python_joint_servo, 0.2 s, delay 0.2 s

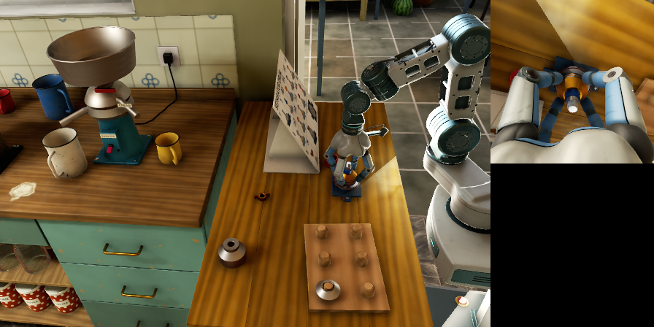R joints 62 -73 -2 129 0 53 -56, 409 -92 914, 0 0 -100, 39 92 0, 55, tips 0 -37 157, 37 0 158, 0 37 157, -36 0 157. Torso joints 547. Base. Camera 441 922 1769, 21 -75 -63, -97 -22 -7
arm.servo_j([1.083, -1.281, -0.029, 2.254, 0.000, 0.918, -0.973])
arm.gripper.move(0.055)
arm.move_thumb(0.000, -0.037, 0.157)
arm.move_index(0.037, 0.000, 0.158)
arm.move_middle(0.000, 0.037, 0.157)
arm.move_ring(-0.036, 0.000, 0.157)
torso.move(0.547)
base.move(0.000, 0.000, 0.000)

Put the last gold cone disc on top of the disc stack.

arm.servo_j([1.080, -1.277, -0.068, 2.226, 0.000, 0.984, -0.974])
arm.gripper.move(0.071)
arm.move_thumb(0.000, -0.045, 0.157)
arm.move_index(0.047, 0.000, 0.158)
arm.move_middle(0.000, 0.045, 0.157)
arm.move_ring(-0.045, 0.000, 0.157)
